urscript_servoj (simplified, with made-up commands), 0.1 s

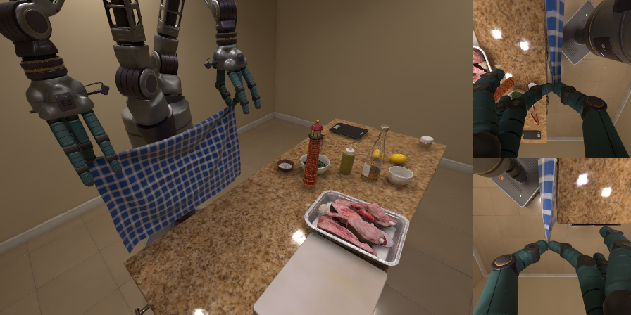R joints 106 -23 5 134 8 50 -60, -10 -577 1343, 0 0 -100, 71 -70 0, 0, tips 0 -26 230, 37 124 232, 0 2 232, -37 124 232. L joints -40 25 7 117 -21 55 17, 411 -142 1344, 0 1 -100, -71 70 0, 0, tips 0 18 232, 37 -124 232, 0 -9 235, -37 -124 232. Torso joints 324. Camera 466 -1155 1679, -4 84 -53, 100 1 -6
right: servoj([1.8496, -0.4058, 0.0883, 2.3347, 0.1360, 0.8682, -1.0549])
right: rq_move(255)
right: set_thumb([0.000, -0.026, 0.230])
right: set_index([0.037, 0.124, 0.232])
right: set_middle([0.000, 0.002, 0.232])
right: set_ring([-0.037, 0.124, 0.232])
left: servoj([-0.7005, 0.4316, 0.1291, 2.0427, -0.3621, 0.9650, 0.3007])
left: rq_move(255)
left: set_thumb([0.000, 0.018, 0.232])
left: set_index([0.037, -0.124, 0.232])
left: set_middle([0.000, -0.009, 0.235])
left: set_ring([-0.037, -0.124, 0.232])
set_torso([0.324])

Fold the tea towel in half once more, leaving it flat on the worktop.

right: set_thumb([0.000, -0.012, 0.225])
right: set_index([0.037, 0.125, 0.232])
right: set_middle([0.000, -0.018, 0.222])
left: set_thumb([0.000, 0.000, 0.224])
left: set_middle([0.000, 0.018, 0.221])
left: set_ring([-0.037, -0.124, 0.233])
